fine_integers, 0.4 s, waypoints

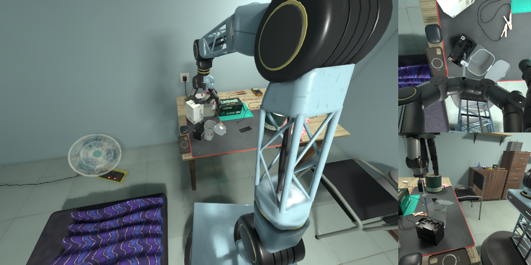R 669 208 1030, -1 1 -100, 9 -100 -1, 0, tips 0 -12 158, 30 95 176, 0 7 160, -30 95 176. Base. Head 2 48. Camera 19 206 1496, 67 2 -74, 3 -100 0
66904,20807,102986,-31272,-1483,198,0,0,-1226,15814,3034,9503,17638,0,658,16021,-3034,9493,17628,0,0,0,339,8392

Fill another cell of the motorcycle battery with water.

66956,20855,101090,-31260,-1442,157,0,0,-726,15514,3034,9493,17646,0,-133,15612,-3034,9518,17566,-7,1,3,353,8392
